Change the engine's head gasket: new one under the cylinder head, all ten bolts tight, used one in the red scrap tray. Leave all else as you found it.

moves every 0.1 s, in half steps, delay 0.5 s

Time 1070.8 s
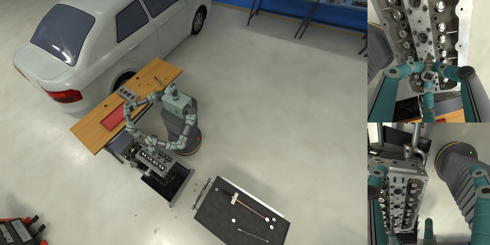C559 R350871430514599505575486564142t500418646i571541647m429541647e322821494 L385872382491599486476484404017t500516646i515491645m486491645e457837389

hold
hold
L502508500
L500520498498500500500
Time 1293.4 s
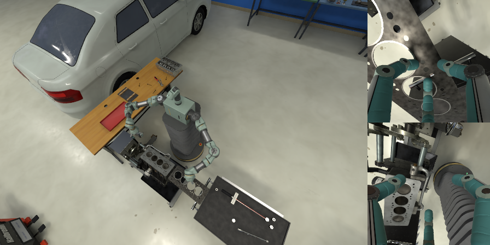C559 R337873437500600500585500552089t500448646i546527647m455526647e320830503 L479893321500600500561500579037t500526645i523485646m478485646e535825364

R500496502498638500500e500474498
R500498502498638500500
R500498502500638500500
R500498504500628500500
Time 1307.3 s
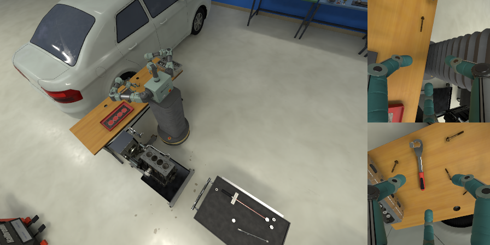C559 R355873685500600500400500495089t500448646i546527647m455526647e424816700 L303878617562576518575436514065t500540647i535480646m465480646e272823536

hold
hold
hold
hold
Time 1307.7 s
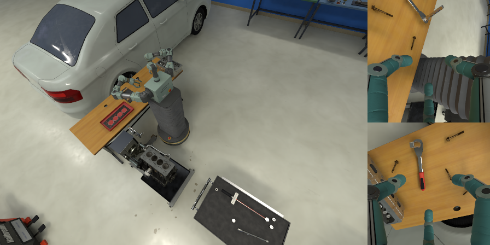C559 R355873685500600500400500495089t500448646i546527647m455526647e424816700 L314875630569568525564427525065t500540647i535480646m465480646e274828544

L499500494
hold
hold
hold
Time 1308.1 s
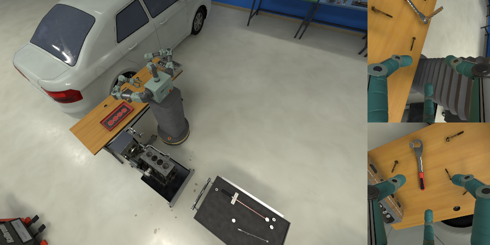C559 R355873685500600500400500495089t500448646i546527647m455526647e424816700 L313875630569568525564427524065t500540647i535480646m465480646e274828544

hold
B499497503
B495490512
B489479525
B483466538
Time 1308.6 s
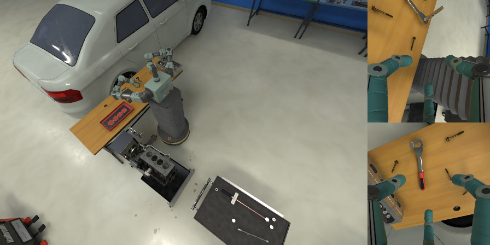C559 R355873685500600500400500495089t500448646i546527647m455526647e424816700 L313875629569568525564427524065t500540647i535480646m465480646e274828544

B478455549
B474447559
B472441566
B471437570
B471436571
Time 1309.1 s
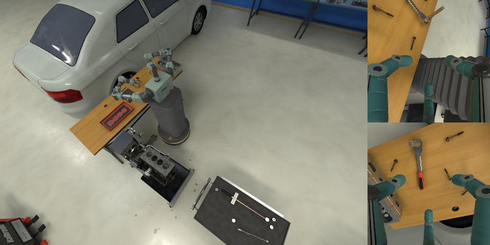C559 R354873685501600500400501492089t500448646i546527647m455526647e423816703 L314876628568568528563427526065t500540647i535480646m465480646e278828542

B472439570
B474443565
B476450556
B480459546
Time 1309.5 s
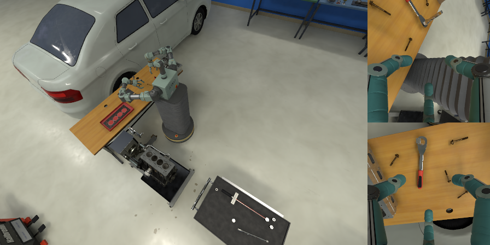C559 R356872687500600500403500475089t500448646i546527647m455526647e419816719 L327875624562568539558427537065t500540647i535480646m465480646e309828532

B485470534
B491482521
B495492509
B495496506
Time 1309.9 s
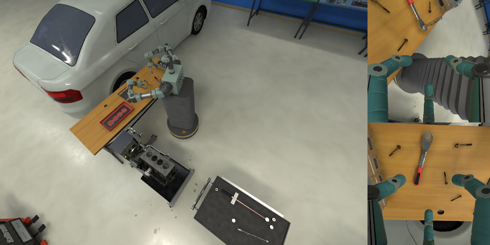C559 R355873690500600500409500459089t500448646i546527647m455526647e413816729 L337875623554568549550427546065t500540647i535480646m465480646e331828529

B491494510
B484489517
L513492505500500502500 B477484523
L513494505 B470480530
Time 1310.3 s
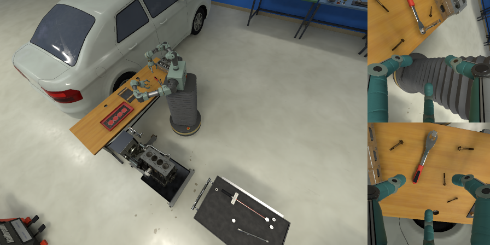C559 R355873692500600500414500450089t500448646i546527647m455526647e408816736 L344875623549568554546427551065t500540647i535480646m465480646e348828528

B465475537
B460471543
B456468548
B452465552
